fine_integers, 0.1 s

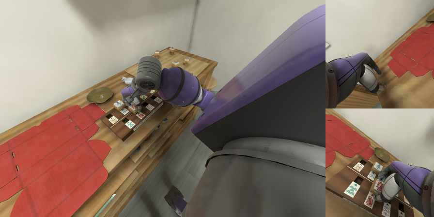R 454 -223 863, -2 0 -100, 100 2 -2, 37, tips 14 21 124, 23 72 125, 6 73 125, -10 43 56. L 550 369 953, 0 0 -100, -99 17 0, 17, tips 15 -24 124, 16 -69 126, 7 -43 74, -10 -40 66. Base. Head -51 50. Camera 156 -59 1229, 41 -50 -77, -77 -63 0
45407,-22287,86311,-21885,-22328,192,3682,1375,2059,12415,2324,7208,12535,585,7275,12535,-987,4297,5566,55047,36939,95289,20227,-24031,21,1684,1518,-2443,12404,1559,-6922,12556,660,-4332,7395,-980,-4031,6594,0,0,0,-8841,8740

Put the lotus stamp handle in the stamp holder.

45406,-22291,85864,-21883,-22328,203,2230,1492,3968,12014,2239,6210,12324,556,6341,12278,-985,4300,5559,55046,36934,95291,20227,-24032,21,1657,1515,-2455,12404,1552,-6824,12546,657,-4346,7402,-987,-4081,6561,0,-12,0,-8830,8740
